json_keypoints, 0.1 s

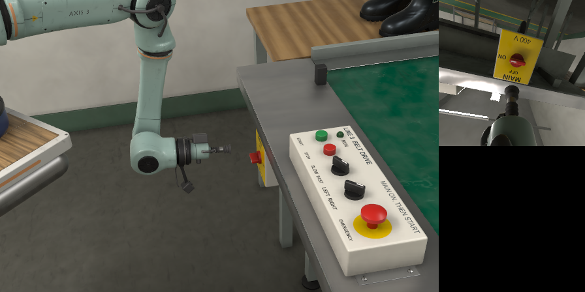R 758 -269 714, 70 -70 -10, 59 66 -46, 40. Camera -72 -905 1436, 64 52 -56, 59 -81 -7
{"arm": {"points": [674.2, -184.6, 726.1, 740.7, -288.9, 727.7, 776.3, -249.4, 699.9]}}

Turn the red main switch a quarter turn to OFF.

{"arm": {"points": [690.8, -182.8, 700.5, 756.7, -287.0, 710.9, 795.0, -247.9, 686.2]}}
